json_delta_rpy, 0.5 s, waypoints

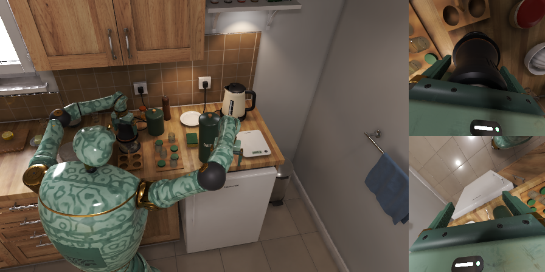R 319 -498 257, 0 0 -100, 0 100 0, 110. L 573 84 133, 1 -1 -100, 13 99 -1, 110. Base. Camera -591 -523 1215, 74 10 -67, 16 -99 2

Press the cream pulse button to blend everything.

{"right": {"position": {"x": 1.5, "y": 0.2, "z": -0.4}}, "left": {"position": {"x": 0.2, "y": 0.6, "z": -9.7}, "rotation": {"roll": 0.2, "pitch": 0.3, "yaw": 0.0}}, "base": {"forward": -0.1, "left": -0.3, "turn_left": 0.0}}
